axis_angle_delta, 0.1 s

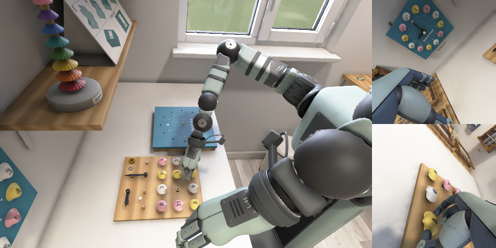R 468 -119 22, 0 0 -100, 57 82 0, 18, tips 13 17 91, 14 59 91, 5 37 58, -8 34 52. L 527 194 334, 0 0 -100, -100 0 0, 81, tips 13 10 103, 18 -89 104, 3 -89 105, -11 -90 102. Base. Camera 615 303 672, -19 -72 -67, -98 19 7

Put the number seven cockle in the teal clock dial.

right position: 0.1 -0.1 1.7; rotation: 0.01 -0.96 -0.27 0.1; gripper: 0.3; thumb: 0.0 0.3 -0.1; index: 0.0 -0.4 -0.1; middle: 0.0 0.0 -0.2; ring: 0.0 0.1 -0.2
left position: 0.0 0.0 0.0
base: 0.0 0.0 0.0
